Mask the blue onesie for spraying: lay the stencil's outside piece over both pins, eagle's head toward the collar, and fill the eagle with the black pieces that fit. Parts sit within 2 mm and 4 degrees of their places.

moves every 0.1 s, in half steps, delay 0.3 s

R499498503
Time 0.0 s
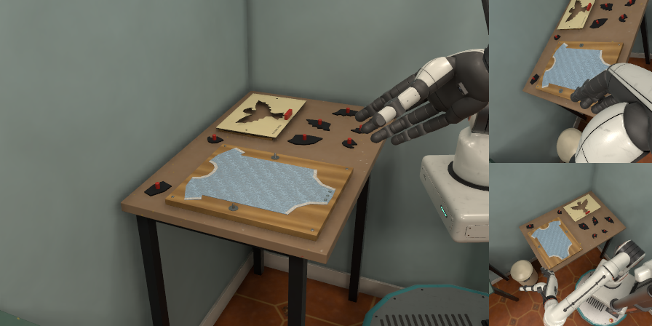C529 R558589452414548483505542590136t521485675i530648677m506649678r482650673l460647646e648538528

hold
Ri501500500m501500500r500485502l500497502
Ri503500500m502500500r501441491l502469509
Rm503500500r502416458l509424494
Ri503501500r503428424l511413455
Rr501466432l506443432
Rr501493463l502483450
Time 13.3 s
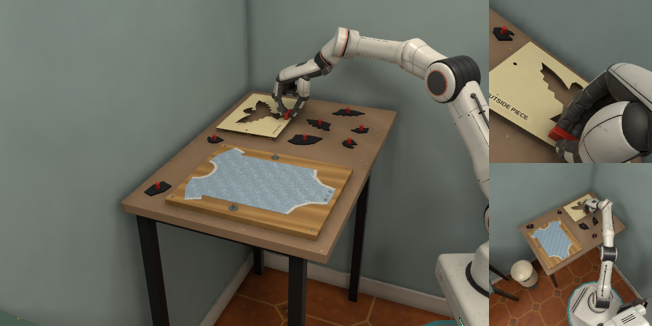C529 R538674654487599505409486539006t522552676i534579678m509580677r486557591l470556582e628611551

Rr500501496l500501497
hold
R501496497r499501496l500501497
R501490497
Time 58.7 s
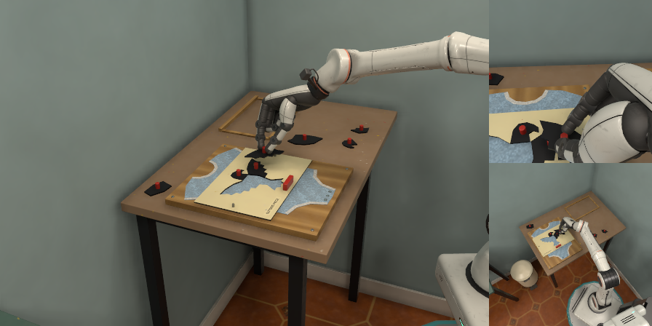C529 R514662567466587464428500570000t522553676i523582678m510563592r486560582l469559575e643588507

R452510424498482501500
R463520441498490501500
R479526466
R495526489
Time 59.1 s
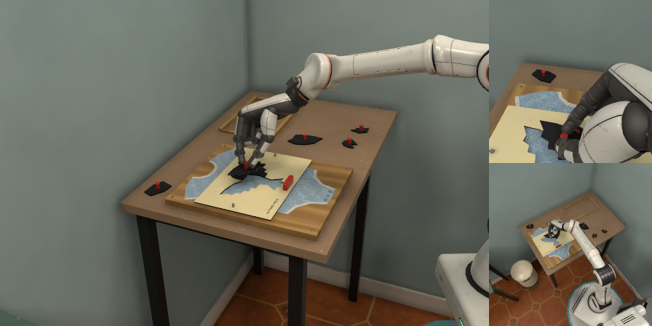C529 R502663548474587458415501553000t522553676i523582678m510563592r486560582l469559575e636589509

R502516499
Rt501504499i500497499
Rt501503499m500500502r500500501l500499501
Rm500500503r500499502l501499502
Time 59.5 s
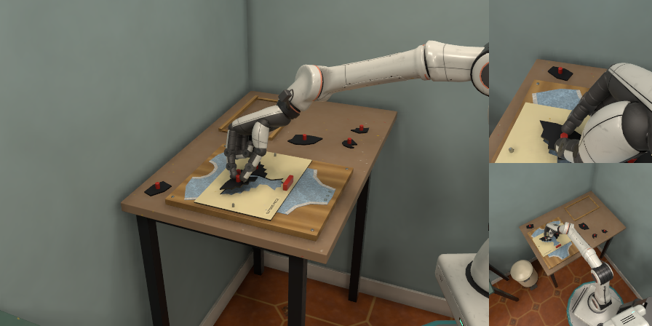C529 R499668543475587457414501552000t522553676i523582678m510563592r486560582l469559575e634590509

R503498501498502501500m499500503r500499503
R507500500501508504500m499500503l501499502
R512504499502514506500
R508506497
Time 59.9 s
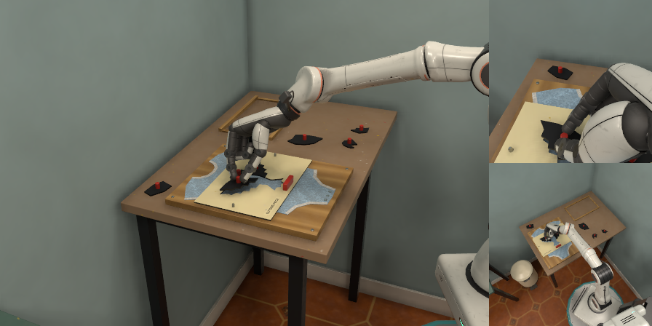C529 R499668543474586456415501552000t523553676i523582678m509563595r486559584l470558576e634590509

R504506499
R501508502
R500508500
R500506500
